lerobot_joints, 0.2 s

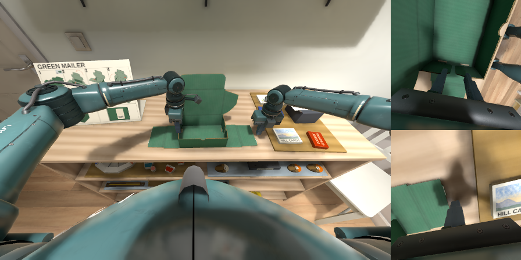R joints 83 50 -104 83 88 -72 35, 505 -312 28, -1 -1 -100, -1 -100 1, 0. L joints 81 20 -92 80 84 -85 -33, 500 68 79, -3 0 -100, -100 5 3, 40. Torso joints 440. Base. Head -1 49. Camera 105 -1 514, 65 -1 -76, -1 -100 0
{"right_j1.pos": 83.3, "right_j2.pos": 49.5, "right_j3.pos": -103.7, "right_j4.pos": 82.8, "right_j5.pos": 87.8, "right_j6.pos": -71.9, "right_j7.pos": 34.6, "right_grip.pos": 0, "left_j1.pos": 81.2, "left_j2.pos": 20.3, "left_j3.pos": -91.5, "left_j4.pos": 80.3, "left_j5.pos": 84.4, "left_j6.pos": -85.2, "left_j7.pos": -32.7, "left_grip.pos": 37, "t1.pos": 439.7, "forward.pos": 0.0, "left.pos": 0.0, "turn_left.pos": 0.0, "pan.pos": -0.5, "tilt.pos": 49.5}

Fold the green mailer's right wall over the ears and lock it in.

{"right_j1.pos": 83.1, "right_j2.pos": 49.3, "right_j3.pos": -103.6, "right_j4.pos": 82.4, "right_j5.pos": 87.8, "right_j6.pos": -71.8, "right_j7.pos": 34.6, "right_grip.pos": 0, "left_j1.pos": 80.0, "left_j2.pos": 20.3, "left_j3.pos": -92.4, "left_j4.pos": 79.9, "left_j5.pos": 83.9, "left_j6.pos": -84.3, "left_j7.pos": -32.9, "left_grip.pos": 37, "t1.pos": 438.8, "forward.pos": 0.1, "left.pos": 0.1, "turn_left.pos": 0.0, "pan.pos": -0.5, "tilt.pos": 49.5}
